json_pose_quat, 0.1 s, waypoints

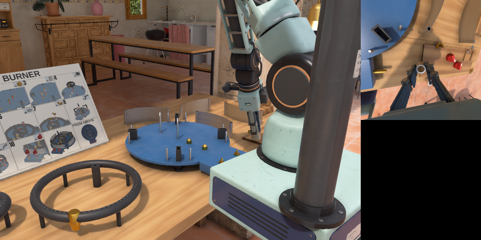R 357 -303 61, 8 -39 -92, 48 -79 37, 26. Base. Camera -263 520 462, 73 -59 -34, -62 -78 0
{"arm": {"position": [0.357, -0.303, 0.061], "rotation": [0.201, 0.946, 0.253, -0.013], "gripper": 0.026}, "base": [0.000, 0.000, 0.000]}

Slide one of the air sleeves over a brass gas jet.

{"arm": {"position": [0.373, -0.226, 0.121], "rotation": [0.114, 0.966, 0.230, -0.010], "gripper": 0.000}}
